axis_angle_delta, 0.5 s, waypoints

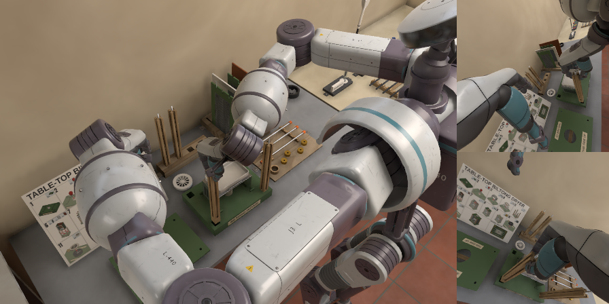R 401 317 300, 2 -3 -100, 99 -10 2, 7, tips 23 37 153, 24 74 155, 9 56 79. L 458 519 428, 0 0 -100, -71 71 0, 119, tips 22 14 152, 30 -130 154, 6 -130 154. Base. Camera -192 769 1241, 50 -43 -75, -66 -75 0

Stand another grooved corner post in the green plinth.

right position: 0.0 0.0 -0.3; gripper: 0.0; thumb: 0.2 2.0 -0.6; index: 0.3 -2.0 -0.7; middle: 0.0 0.0 0.0
left position: 0.0 0.0 0.0
base: 0.0 0.0 0.0
